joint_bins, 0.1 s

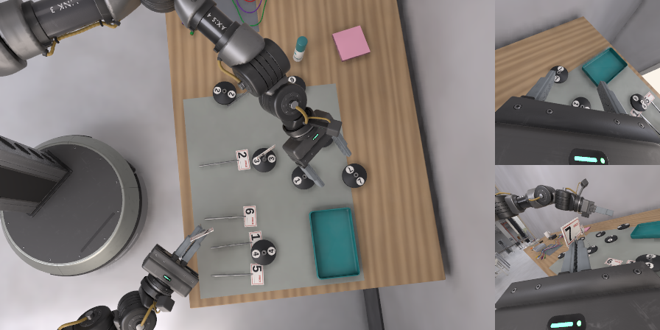R joints 60 -8 -84 55 -4 29 -109, 547 293 142, -1 100 7, 97 3 -23, 3. L joints 87 69 -102 78 -25 -2 -84, 678 584 120, 77 -6 -64, -6 -100 2, 80. Torso joints 738. Camera 623 359 1037, -10 12 -99, 78 63 0

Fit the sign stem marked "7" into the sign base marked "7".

132 130 123 130 129 125 121 0 117 119 129 107 141 136 129 186 128
